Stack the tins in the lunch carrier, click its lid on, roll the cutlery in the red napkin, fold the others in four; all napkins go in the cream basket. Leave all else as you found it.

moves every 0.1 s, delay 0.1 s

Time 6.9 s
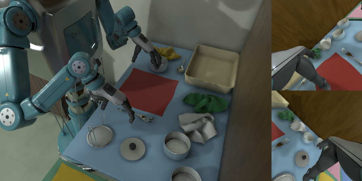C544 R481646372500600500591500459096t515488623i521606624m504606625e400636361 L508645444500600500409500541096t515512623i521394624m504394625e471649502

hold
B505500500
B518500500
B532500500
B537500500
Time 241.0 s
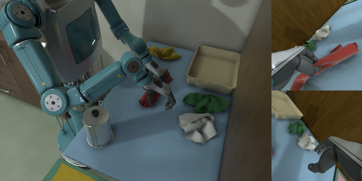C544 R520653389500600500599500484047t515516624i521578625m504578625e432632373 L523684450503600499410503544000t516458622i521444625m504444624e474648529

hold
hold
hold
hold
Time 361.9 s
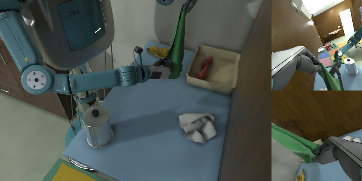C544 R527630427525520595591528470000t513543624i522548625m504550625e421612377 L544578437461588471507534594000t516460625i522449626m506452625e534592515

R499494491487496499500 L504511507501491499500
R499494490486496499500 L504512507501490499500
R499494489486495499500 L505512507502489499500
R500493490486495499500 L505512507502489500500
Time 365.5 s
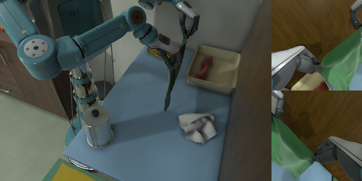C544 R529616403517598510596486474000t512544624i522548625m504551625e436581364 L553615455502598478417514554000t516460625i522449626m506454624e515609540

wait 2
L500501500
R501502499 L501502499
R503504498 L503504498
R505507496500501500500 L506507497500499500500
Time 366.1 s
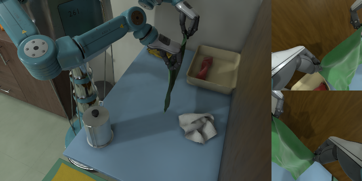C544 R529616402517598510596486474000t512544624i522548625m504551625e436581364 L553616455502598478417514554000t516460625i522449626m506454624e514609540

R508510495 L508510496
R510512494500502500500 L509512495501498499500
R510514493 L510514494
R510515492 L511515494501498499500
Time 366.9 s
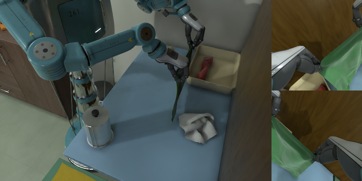C544 R537628397517598509594487470000t512544624i522548625m504551625e439586368 L561628451504598480415513551000t516460625i522449626m506454624e513612536

R496518501 L497518501
R493517503 L493517503
R491515504 L491515505
R488512505501500501500e493504497 L488512506501500500500
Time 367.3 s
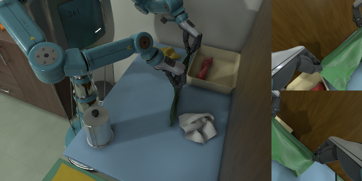C544 R535635398517598509594486470000t512544624i522548625m504551625e437589369 L559635452504598480415513551000t516460625i522449626m506454624e510614538

R485510506501500502500 L486510506501500501500
R484509507500500502500 L484509507501500502500
R484509507500500502500 L484509508501500502500
R484508507500500502500 L484508508
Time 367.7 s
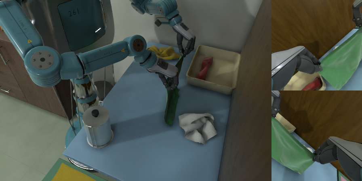C544 R528639401515598510595489470000t512544624i522548625m504551625e434592368 L552639455502598482415511551000t516460625i522449626m506454624e505615541

R483508507501499502500 L484508507501500501500
R483509507501499502500 L484509507502500502500
R484510507500500502500 L484510507502500502500
R485510507500500502500 L484510507501500502500
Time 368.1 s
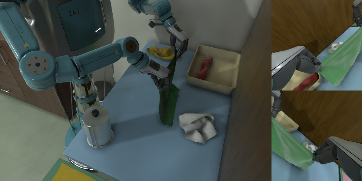C544 R521643404512599511595491471000t512544624i522548625m504551625e430595367 L545643458500599483415509552000t516460625i522449626m506454624e501616545

R485511507501500502500 L484511507501501502500
R485510507501500502500 L485510507
R485510507500500502500e493504498 L485510507501500501500
R485510507500499502500e493503497 L485511507501500502500
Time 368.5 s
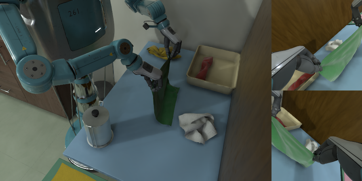C544 R514648408509599512595494471000t512544624i522548625m504551625e425598366 L538648461498599485415506552000t516460625i522449626m506454624e495616550

R485511507500499502500e492505498 L485511507501500502500
R485512506501500502500e492506500 L485511507501500502500
R485512507 L485512506
R486512506500500502500 L486512506501500501500
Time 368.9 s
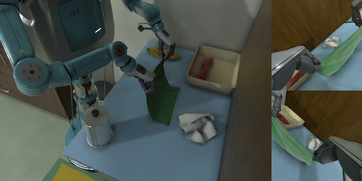C544 R507653411507599513596497471000t512544624i522548625m504551625e422601366 L531653464495599486415503553000t516460625i522449626m506454624e490616553

R486513506 L486513506
R487513506500500501500 L487513506501500501500
R487513506500500501500 L487513506
R488512506 L488512506501501501500
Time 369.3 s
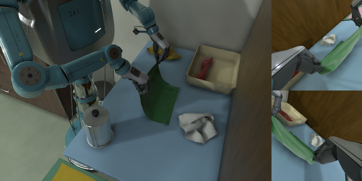C544 R501658413505599513596499471000t512544624i522548625m504551625e419604367 L525658467494599487415502553000t516460625i522449626m506454624e484617556

R489510505501499501500 L490510505
R492507503 L493508504501500501500
R496505501500500501500 L496505502
L498502501
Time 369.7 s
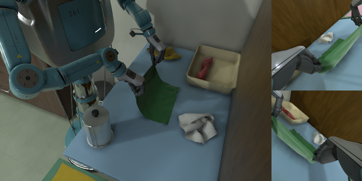C544 R498661415504599514596500472000t512544624i522548625m504551625e416605367 L522662468493599488415500553000t516460625i522449626m506454624e482616557

hold
R499500500
hold
R500500500
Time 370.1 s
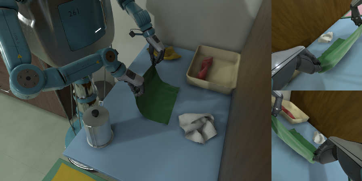C544 R498662415504599513596500472000t512544624i522548625m504551625e416606368 L522662469493599488415500553000t516460625i522449626m506454624e482616557

R502501499 L502501499
R505501498 L504502498
R509503496499500500500 L508503496
R513504494498500501500 L511504495501500499500
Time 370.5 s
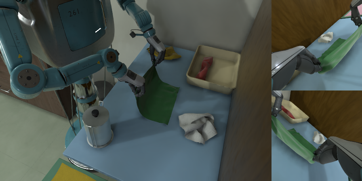C544 R499662414504599513596500472000t512544624i522548625m504551625e417606368 L523663468493599488415500553000t516460625i522449626m506454624e482617557

R516505493498500501500 L514505494502500499500
R518506492498500500500e514496504 L516507493502500499500
R518507492498500500500 L517507492502500499500
R518508492498500501500 L516508492502500499500
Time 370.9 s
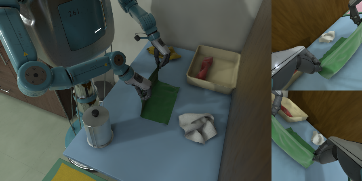C544 R506665411503599511596500472000t512544624i522548625m504551625e422605369 L529665465494599491415500553000t516460625i522449626m506454624e486618553

R517509492498500501500 L516508493502501499500
R516509492 L515509493502501500500
R515510493499501500500 L514510493502501500500
R514511493 L514511494502501500500
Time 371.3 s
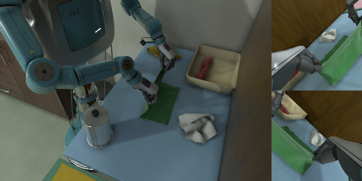C544 R514669407502600508596501471000t512544624i522548625m504551625e428604374 L536670462495600494416498554000t516460625i522449626m506454624e491621546

R514512494499501500500 L514512494502501500500
R514512494499501500500 L513512494503501501500
R514512493499501500500 L513511494503501501500
R513511493499501500500 L513511494502501500500
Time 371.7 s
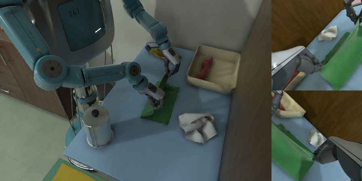C544 R520675405502600507595501470000t512544624i522548625m504551625e432605378 L542675459493600498417495555000t516460625i522449626m506454624e495622540

R512511494 L512511494502501500500
R511511495499501499500 L511511495502502500500
R510511495 L511511496502502501500
R510511495500501500500 L510511496502501501500
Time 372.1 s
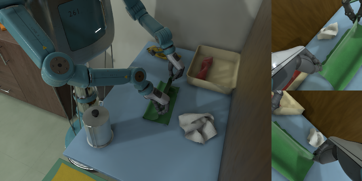C544 R524679403502600507595500469000t512544624i522548625m504551625e435605382 L547679457493600501418494557000t516460625i522449626m506454624e497622536

R510511495 L509511496502501500500
R509511495500501500500 L509511496502501500500
R509511496 L509511496502501501500
R508511497 L508511496502501501500
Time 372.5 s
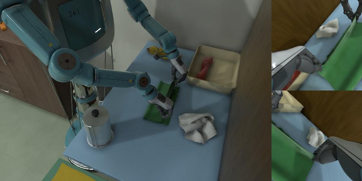C544 R528684401502600507595500468000t512544624i522548625m504551625e439605387 L551684455492600504419491558000t516460625i522449626m506454624e500622532

R507511497 L507511497502501501500
R505510497 L506510498502500501500
R504509498 L504509498502500502500
R503508498 L503508498
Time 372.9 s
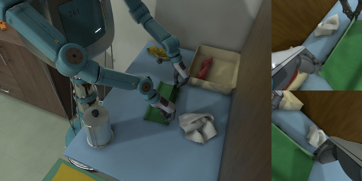C544 R531689400502600507595500468000t512544624i522548625m504551625e444605396 L553689454489599507420487558000t516460625i522449626m506454624e502622526

R502506499 L502506499
L501503500
R500501499
hold
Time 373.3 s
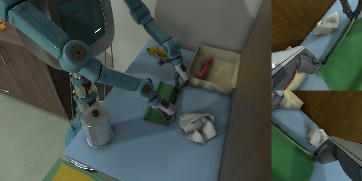C544 R532690399502600507595500467000t512544624i522548625m504551625e446605399 L554690454489599508420487559000t516460625i522449626m506454624e502622525

L500501500501500501500
hold
L500500500500500500500
hold
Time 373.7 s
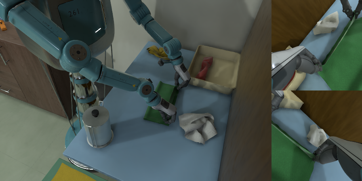C544 R532690399502600507595500467000t512544624i522548625m504551625e446605399 L554690454488599508420486558000t516460625i522449626m506454624e503622524

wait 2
Ri497483492 Lt502472487i497520491
Rt505517493i498490496m501495497 Lt501480491i498513494m499502498
Rt503501498i500503499m500504499 Lt500496497i499500498m498492500
Rt503489500i500508500m500510500 Lt499507499i499490500m499486501
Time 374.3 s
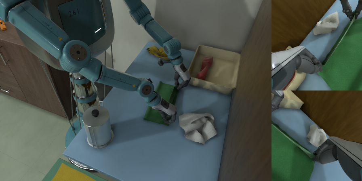C544 R532690399502600507595500467000t513544624i522549625m504552625e446605399 L554690454488599508420486558000t516460625i522449626m506453624e503622525

Rt503486501i499516501m500510500 Lt499509500i499487500m499485502
Rt503486501i498513499m500508500 Lt499511500i499490499m499488501
R500500501t501493501i499508500m500503500 Lt499505501i500496500m499496501
Rt500499500i500501500 Lt500501500i500501500
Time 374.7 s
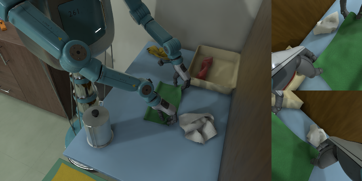C544 R532690399502600507595500467016t515531624i521563625m504562625e446605399 L554690454488599508420486558016t515468624i521437625m504437625e503622525

Ri500498500m500499500
Ri500498500
hold
hold
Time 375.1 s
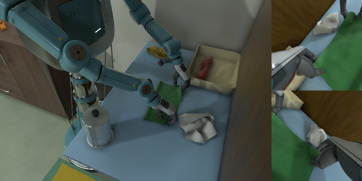C544 R532690399502600507595500467016t515532624i521562625m504562625e446605399 L554690454488599508420486558015t515468624i521438625m504438626e503622525

R501499500500501499500m500501500 L502499499500501500500t500501500
R503498499t500499500i500501500m500502500 L503498498499502499500t500502500i500498500m500499500
R504496497499500498500 L505496498499502498500
R505494497499500498500t500497500i500503500m500503500 L505495497499502498500t500502500i500497500m500498500
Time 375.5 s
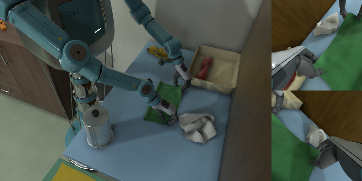C544 R533689399504600506594498467017t515531624i521563625m504563625e446605399 L555690453490599507421487560017t515469624i521437625m504437626e503622525

R502491496499500498500 L504492497498504498500t500502500m500498500
R499486494499500499500t500497500i500503500m500502500 L501490498498506498500t500502500i500498500m500498500
R496482493499500500500t500497500i500503500m500502500e491495474 L499487499498507498500t500503500i500497500m500497500
R495480493499500500500t500497500m500503500e492493474 L498485498498508498500i500498500
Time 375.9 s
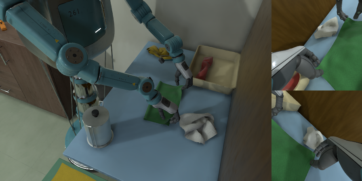C544 R533685397506600505594496467022t515528624i521566625m504565625e444605394 L556686452493600506425491565021t515471624i521435625m504435626e504621526

R494480493498500501500t500497500i500503500m500503500e491494476 L498485499498508498500t500504500i500497500m501496500
R494481493m500503500e491495479 L498486499498508498500t500502500m501498500
R495484494t500498500i500502500e493495484 L498488499498506498500t500503500i500497500m500497500
R496488496t500498500e495496489 L499491499499504499500
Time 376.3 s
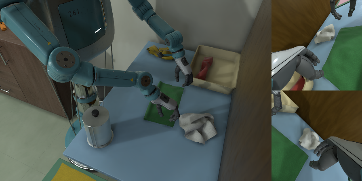C544 R531676393505600503594496467029t515525624i521569625m504569625e439602382 L555679451497600503433496574029t515475624i521431625m504431626e507619531

R498494498500500500500e498498495 L499495500
Re500499498 L500498500500501500500
hold
hold
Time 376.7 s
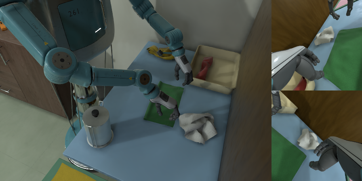C544 R530674393505600502594496467031t515524624i521569625m504570625e439601381 L555678451498600503435496576031t515476624i521430626m504430626e507618532

R498498498 L499500498499502500500
R496496495t500499500i500501500m500501500 L497500497499504500500t500501500i500499500m500499500
R492493490499501501500 L494499495500508500500
R489490486i500502500m500502500 L491498493499512500500t500502500i500498500m500498500
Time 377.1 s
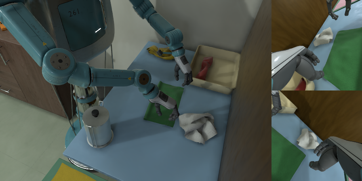C544 R529673391505600502594496467031t515524624i521570625m504570625e438601379 L554678451498600502438497579032t515476624i521430626m504429626e507618532

R486487482500501501500i500501500m500501500 L489498491499515500500
R484486480500502501500t500499500i500501500m500501500 L488498490499517500500t501502500i500498500m500498500
R483485479i500501500m500501500 L488498489499517500500t501503500i500498500m500498500
R482485479500501501500t500498500 L487498489498517500500
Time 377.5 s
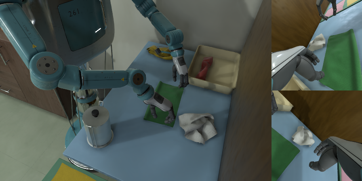C544 R523668384503600501593497464034t515523624i521571625m504571625e432599372 L550677447499600501458498591036t515478624i521428626m504427626e510615532

R483485479500501501500i500501500m500501500 L487498489498518500500t500503500i500498500m500498500
R483485480499502501500t501498500i500501500m500501500e484488481 L487498489498518500500i500498500
R483485480i500501500m500501500 L487498489499518500500t500503500i500497500m500497500
R483485479500501501500t500498500i500502500m500502500 L487498490499518500500t500502500
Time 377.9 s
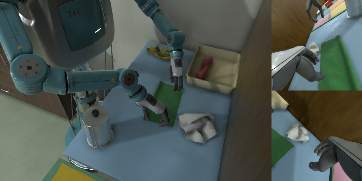C544 R515661375503600500593498462037t515521624i521572625m504573625e424595363 L544676442499600499483501599041t515481624i521425626m504425626e514613531

R483485479500502501500t500499500i500501500m500501500 L487498489499518500500t500503500i500498500m500497500
R483485479t500499500i500501500m500501500 L487498489499517500500i500498500
R483485479500501501500t500499500i500501500m500501500 L487497489498517500500t500503500i500498500m500498500
R483485479500501502500 L487498490498518500500i500498500
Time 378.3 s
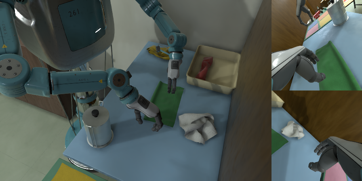C544 R508654366502600500592498461039t515520624i521574625m504574625e416590356 L538675437499600498509502600047t515484624i521423626m504422626e517612526

R485487482t500499500i500501500m500501500 L489498490499516500500t500502500i500497500m500498500
R487489485500501501500t500499500 L491498492499513500500i500498500
R491491489 L493499494499510500500t500501500
R494494493500501500500 L496500497500506500500
